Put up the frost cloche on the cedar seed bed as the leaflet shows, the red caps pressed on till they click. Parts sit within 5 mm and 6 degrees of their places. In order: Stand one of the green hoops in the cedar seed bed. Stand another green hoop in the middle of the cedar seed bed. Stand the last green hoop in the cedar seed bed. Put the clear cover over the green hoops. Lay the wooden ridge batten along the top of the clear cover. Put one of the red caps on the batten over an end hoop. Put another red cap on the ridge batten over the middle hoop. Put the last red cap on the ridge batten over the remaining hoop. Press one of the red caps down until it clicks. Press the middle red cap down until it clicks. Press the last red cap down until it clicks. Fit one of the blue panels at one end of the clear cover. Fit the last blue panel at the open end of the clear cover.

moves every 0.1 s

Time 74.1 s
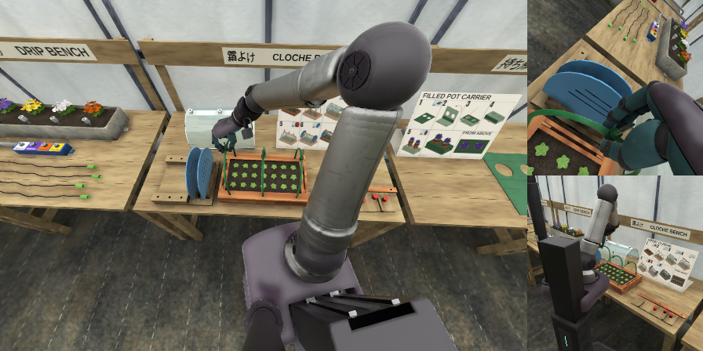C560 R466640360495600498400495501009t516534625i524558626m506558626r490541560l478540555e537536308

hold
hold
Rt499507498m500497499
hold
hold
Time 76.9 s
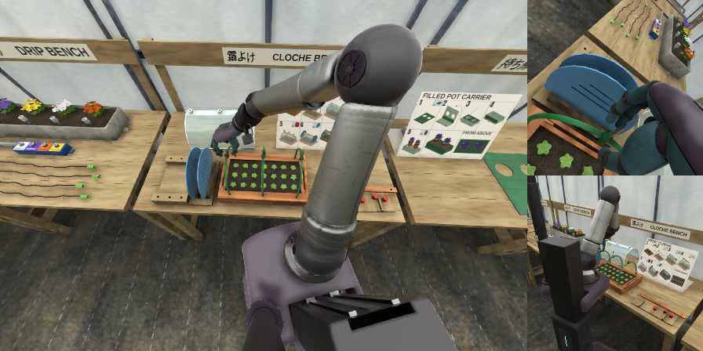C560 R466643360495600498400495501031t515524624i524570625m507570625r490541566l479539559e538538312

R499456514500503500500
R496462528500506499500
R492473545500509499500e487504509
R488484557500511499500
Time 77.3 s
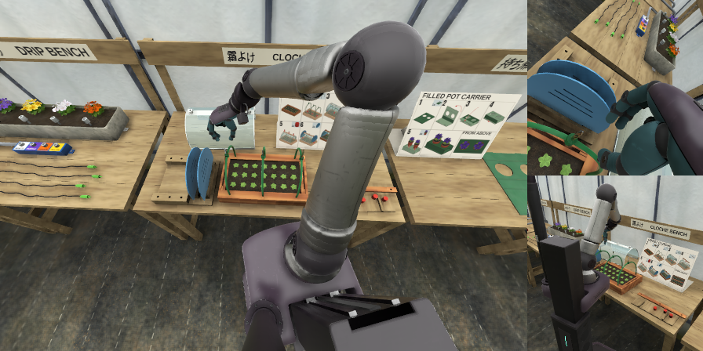C559 R464632370496600498400496508032t515523624i524570625m507571625r490541566l479539559e536536308

R486494563501513499500
R484502565501514499500
R484507565501514499500
R484511565501514499500
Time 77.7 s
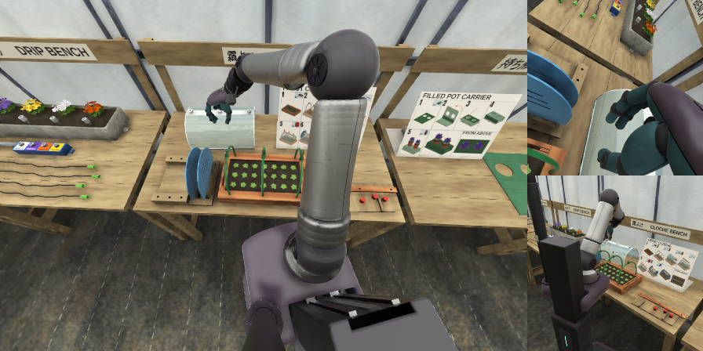C560 R459632392497600498403497523032t515523624i524570625m507571625r490541566l479539559e530542319

R484514565501514498500
R484517564501514498500
R484519563501514499500
R484521562501513499500
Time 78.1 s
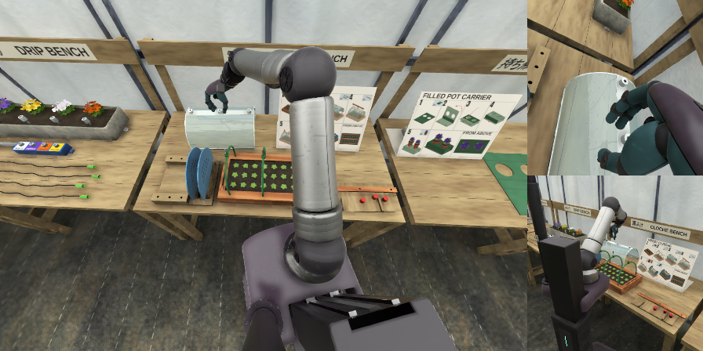C560 R454638413499600499407499537032t515523624i524570625m507571625r490541566l479539559e521554331

R485523559501512499500
R487524554501511499500
R490522542501508499500
R493517529501505500500
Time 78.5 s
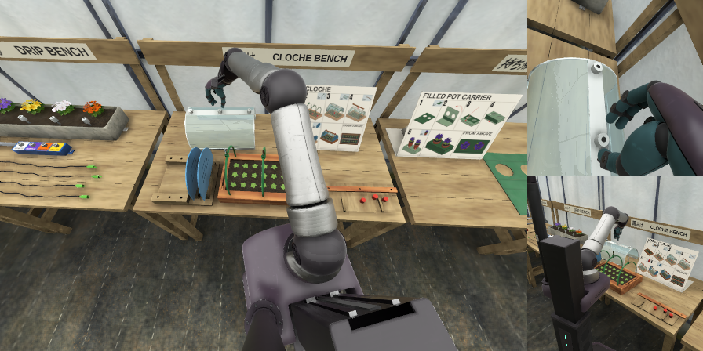C560 R449645429500600499412500548032t515523624i524570625m507571625r490541566l479539559e512569341

R497511516
R499505506501501500500
R501501502
hold
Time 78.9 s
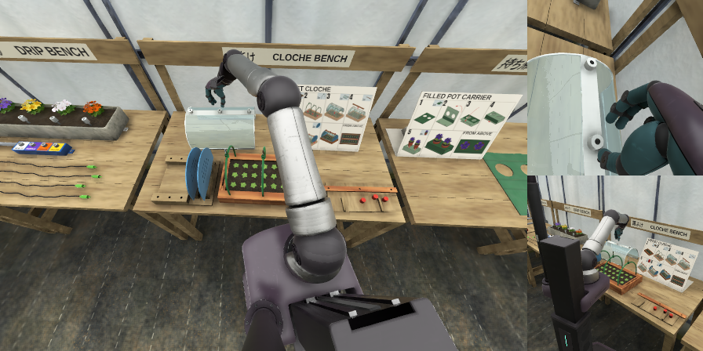C560 R448647433500600500413500549032t515523624i524570625m507571625r490541566l479539559e510574344

hold
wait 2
R502505499
R502512499t500503500i500497500m500496500
R502519499t500505500i500498500m500498500r500500499
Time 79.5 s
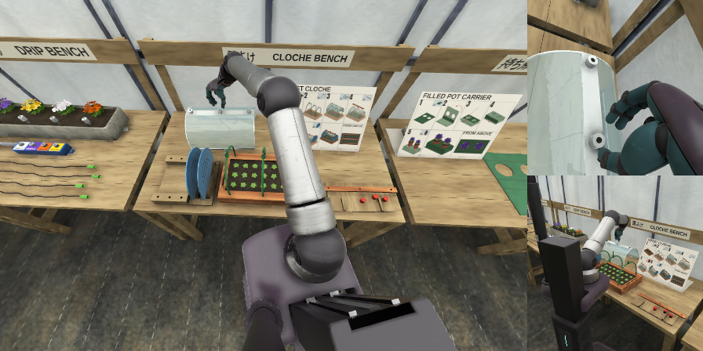C560 R449650433500600500413500549029t515524624i524569625m507569625r490541566l479539559e510575344

R502522499t500503500i500497500m500497500r500499500
R501520499t500504500
R501517499t500499500i500501500m499500500
R501510499t500499500i500499500m500499500
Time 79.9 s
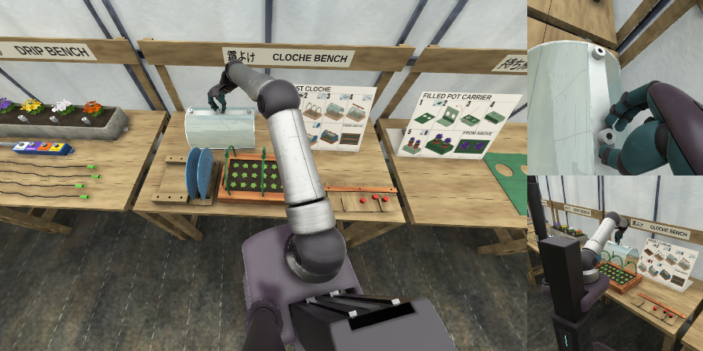C560 R449656433500600500413500549025t515528624i524568625m506568625r490540566l479539559e510578345

R501505499t500499500
Ri500499500
Rt500505500i500496500m500495500
Ri500496500
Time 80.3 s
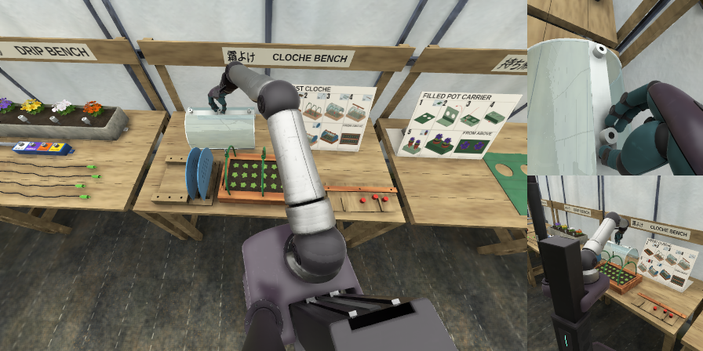C560 R449657433500600500413500549021t515528624i524565625m506565625r490540566l479539559e510578346

Rt500505500i500495500m500495500
Rt500505500i500495500m500495500
Rt500505500i500495500m500495500
Rt500503500i500499500m500495500
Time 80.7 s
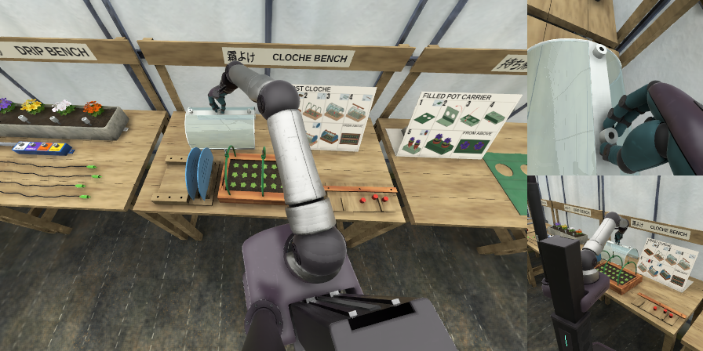C560 R449657433500600500413500549013t515531625i524561626m506559626r490540566l479539559e510578346

Rt500500499m500495500
Rt500506498i499497499m500499499
Rt501510497i499494498m500498498r500500497l500500498
Ri499495499
Rt501509498l501500497
